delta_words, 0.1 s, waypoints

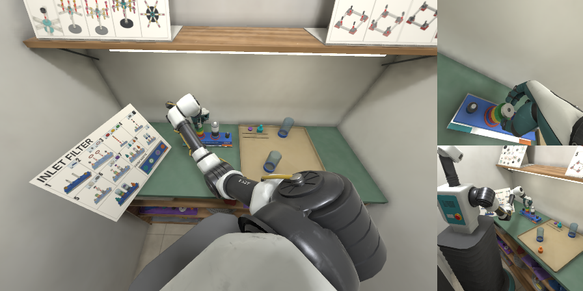R -102 539 585, 0 100 -1, 23 1 97, 35, tips 14 22 124, 24 71 125, 6 72 125, -10 40 65, -22 39 58. Base. Head -38 50. Camera 669, 1 77 63, 100 -1 0

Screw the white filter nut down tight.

R right 0 ccw 42 close 1t500500500i500500500m501500500r500500500l500500502 B500500500 E501500
